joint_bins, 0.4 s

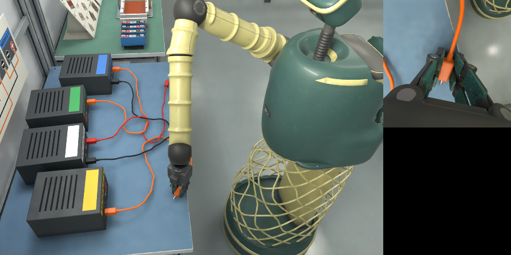R joints 125 -7 44 106 -54 -40 30, 593 180 868, 0 0 -100, -76 65 0, 20. Torso joints 630. Camera 712 899 1978, -15 -68 -72, -98 19 2

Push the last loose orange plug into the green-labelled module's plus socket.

134 134 134 130 131 120 125 1 129
